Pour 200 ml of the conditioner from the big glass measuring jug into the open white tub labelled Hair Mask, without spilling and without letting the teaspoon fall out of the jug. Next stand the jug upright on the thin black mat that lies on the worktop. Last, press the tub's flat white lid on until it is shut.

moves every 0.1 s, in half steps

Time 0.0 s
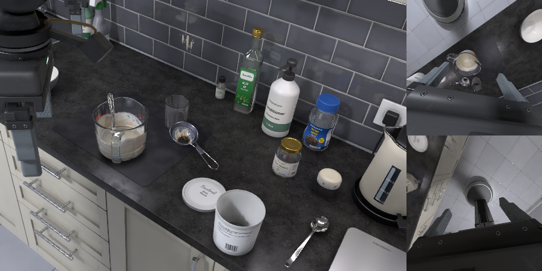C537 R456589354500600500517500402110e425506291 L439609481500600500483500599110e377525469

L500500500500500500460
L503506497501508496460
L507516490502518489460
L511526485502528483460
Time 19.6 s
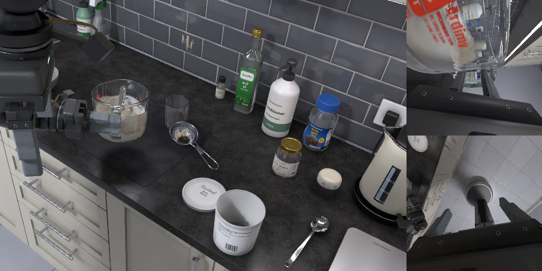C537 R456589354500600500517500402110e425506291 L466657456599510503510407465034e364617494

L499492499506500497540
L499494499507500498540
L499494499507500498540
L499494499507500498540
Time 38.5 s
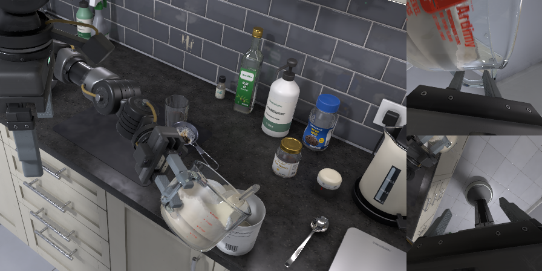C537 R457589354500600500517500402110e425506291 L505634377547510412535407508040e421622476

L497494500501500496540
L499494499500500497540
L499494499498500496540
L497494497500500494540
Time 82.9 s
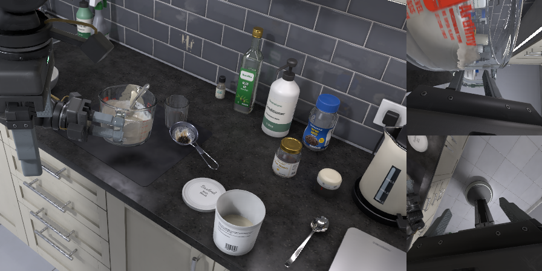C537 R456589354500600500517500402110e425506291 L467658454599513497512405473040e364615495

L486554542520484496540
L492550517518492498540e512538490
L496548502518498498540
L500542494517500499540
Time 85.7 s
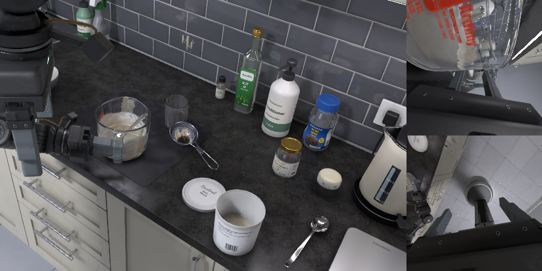C537 R456589354500600500517500402110e425506291 L466676456599512504512410459040e367630490

L499496499503500500540
L500496500504500501540
L500498500504500501540
L500498500504500501540
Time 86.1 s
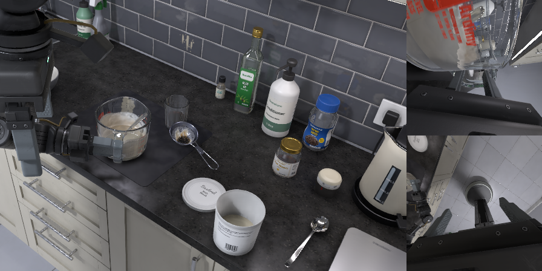C537 R456589354500600500517500402110e425506291 L466676456599512504513410459040e367630490

L499496499503500500540
L499496499503500500540
L499498499503500500540
L499498499504500501540
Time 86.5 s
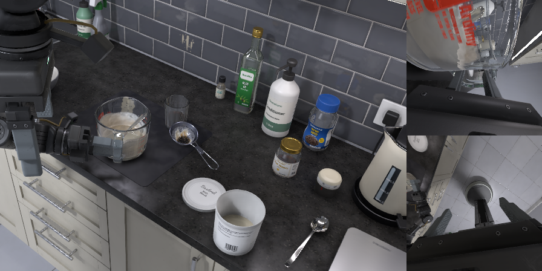C537 R456589354500600500517500402110e425506291 L466676456599512504512409459040e367630490

L499498499504500501540
L499496499504500501540
L500496500503500500540
L500496500503500500540
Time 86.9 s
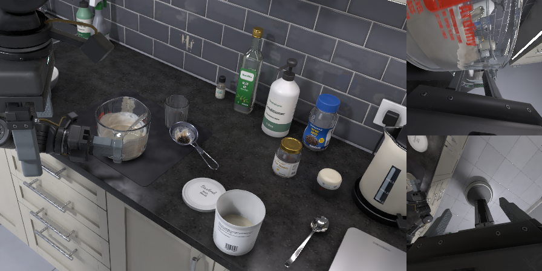C537 R456589354500600500517500402110e425506291 L466676456599512504512409459040e367630490

L499498499503500500540
L499498499504500501540
L499498499504500501540
L499498499504500501540
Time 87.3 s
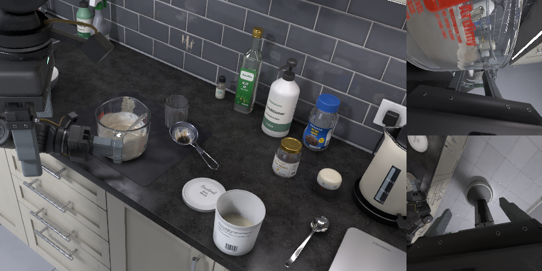C537 R456589354500600500517500402110e425506291 L466676456599512504513410459040e367630490

L499496499503500500540
L499496499503500500540
L499496499503500500540
L499498499504500501540
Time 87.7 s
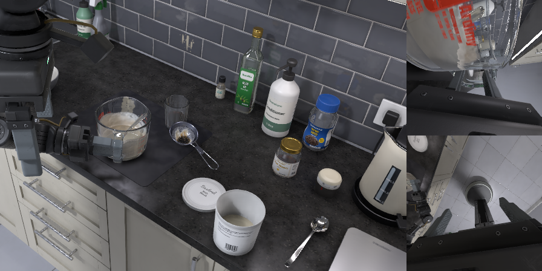C537 R456589354500600500517500402110e425506291 L466676456599512504512409459040e367630490

L499498499504500501540
L499498499504500501540
L499496499503500500540
L499496499503500500540
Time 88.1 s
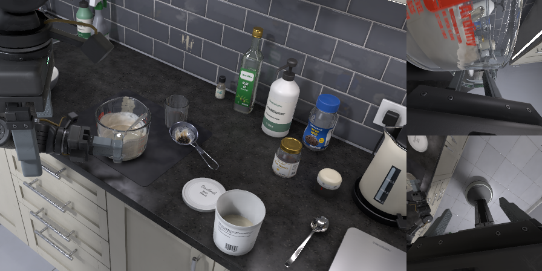C537 R456589354500600500517500402110e425506291 L466676456599512504512410459040e367630490

L500496500503500500540
L499498499504500501540
L499498499504500501540
L499498499504500501540
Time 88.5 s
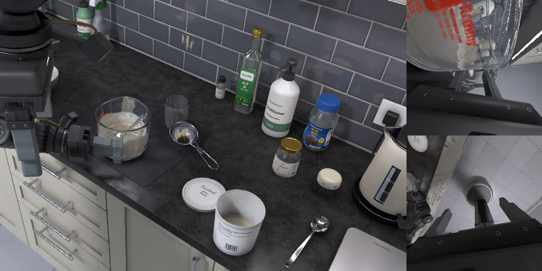C537 R456589354500600500517500402110e425506291 L466676456599512504512410459040e367630490

L500496500503498500540
L499496499503498500540
L499496499503500500540
L499498499504500501540
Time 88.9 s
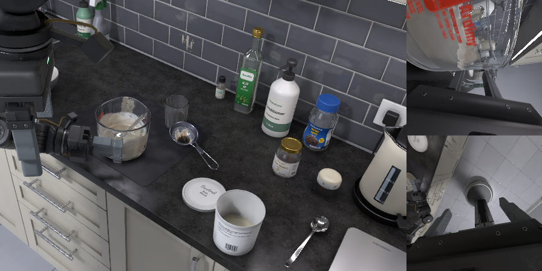C537 R456589354500600500517500402110e425506291 L466676456599512504512409459040e367630490

L499498499504500501540
L500498500504500501540
L500496500503500500540
L500496500503500500540
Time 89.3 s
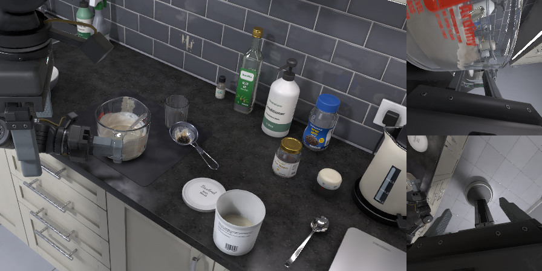C537 R456589354500600500517500402110e425506291 L466676456599512504513409459040e367630490

L500498500503500500540
L499498499504500501540
L499498499504500501540
L499498499504500501540
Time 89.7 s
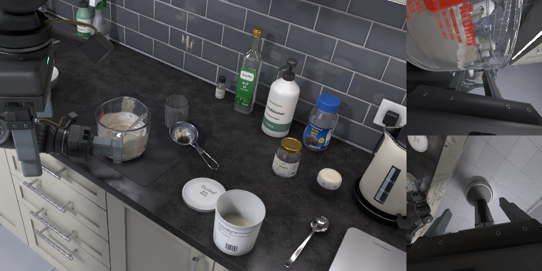C537 R456589354500600500517500402110e425506291 L466676456599512504513410459040e367630490

L499498499503500500540
L499498499503500500540
L499496499503500500540
L500496500504500501540
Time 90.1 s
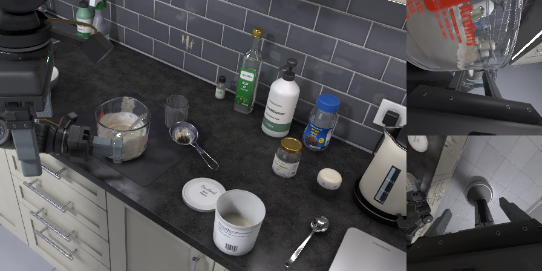C537 R456589354500600500517500402110e425506291 L466676456599512504512410459040e367630490

L500496500504500501540
L500498500504500501540
L499498499503500500540
L499498499503500500540
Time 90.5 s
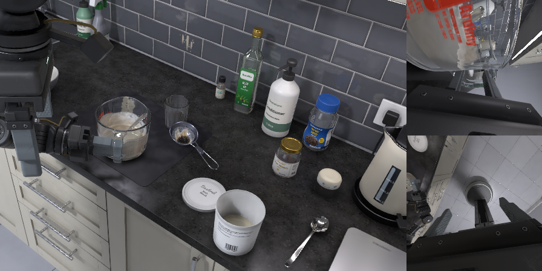C537 R456589354500600500517500402110e425506291 L466676456599512504512409459040e367630490

L499498499503500500540
L499498499504500501540
L499498499504500501540
L499496499504500501540
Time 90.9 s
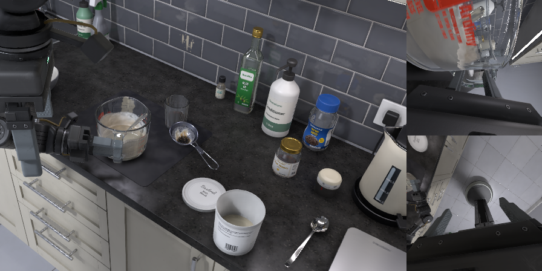C537 R456589354500600500517500402110e425506291 L466676456599512504512410459040e367630490

L500496500503500500540
L500496500503500500540
L500496500503500500540
L499498499504500501540
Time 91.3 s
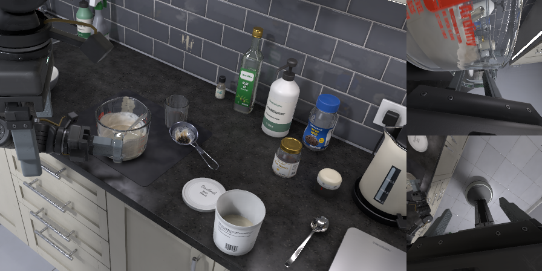C537 R456589354500600500517500402110e425506291 L466676456599512504512409459040e367630490

L499498499504500501540
L499498499504500501540
L499498499503500500540
L499498499503500500540
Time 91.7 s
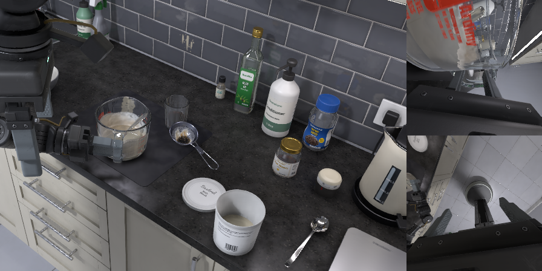C537 R456589354500600500517500402110e425506291 L466676456599512504512410459040e367630490

L499498499503500500540
L499498499504500501540
L499496499504500501540
L500496500504500501540
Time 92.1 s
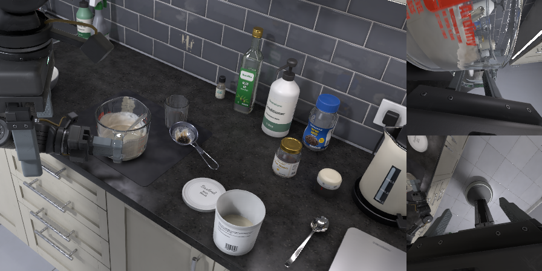C537 R456589354500600500517500402110e425506291 L466676456599512504512410459040e366630490

L500496500503498500540
L500496500503498500540
L499496499503500500540
L499498499504500501540
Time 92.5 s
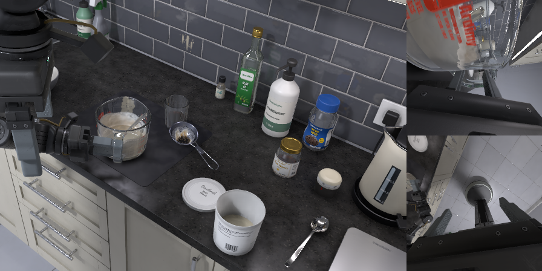C537 R456589354500600500517500402110e425506291 L466676456599512504513409459040e367630490

L499498499504500501540
L499498499504500501540
L499496499503500500540
L499496499503500500540
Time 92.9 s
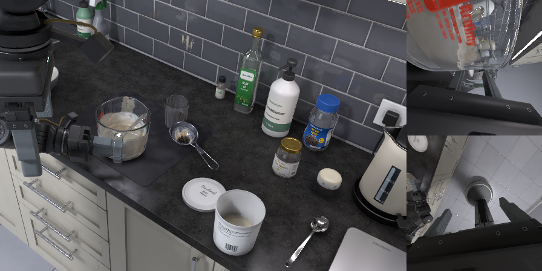C537 R456589354500600500517500402110e425506291 L466676456599512504513410459040e367630490

L499496499503500500540
L499498499504500501540
L499498499504500501540
L499498499504500501540
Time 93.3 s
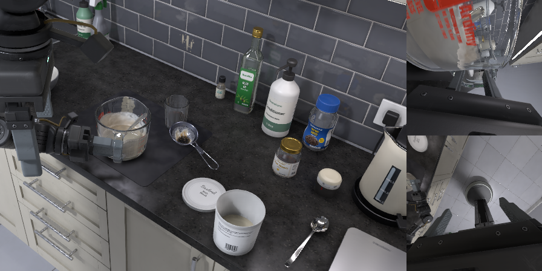C537 R456589354500600500517500402110e425506291 L466676456599512504513410459040e367630490

L499496499503500500540
L499496499503500500540
L499496499503500500540
L499498499504500501540
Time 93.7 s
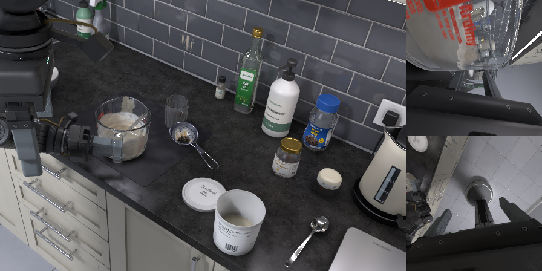C537 R456589354500600500517500402110e425506291 L466676456599512504512409459040e366630490

L499498499504500501540
L499498499504500501540
L499496499503500500540
L499496499503500500540
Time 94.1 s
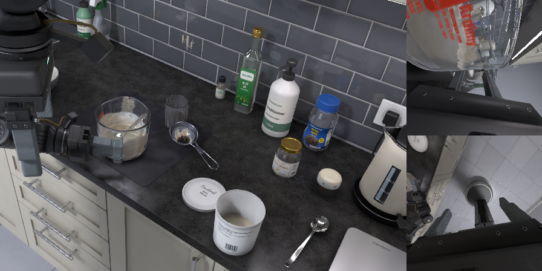C537 R456589354500600500517500402110e425506291 L466676456599512504512410459040e366630490

L499496499503500500540
L499498499504500501540
L499498499504500501540
L499498499504500501540
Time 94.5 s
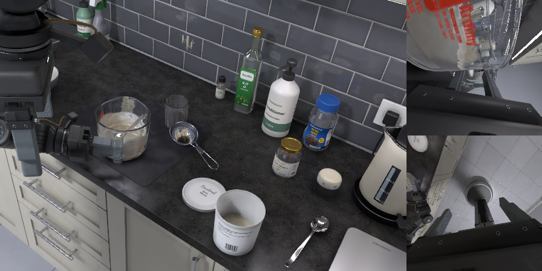C537 R456589354500600500517500402110e425506291 L466676456599512504513410459040e366630490

L499496499503500500540
L499496499503500500540
L500496500503500500540
L499496499504500501540
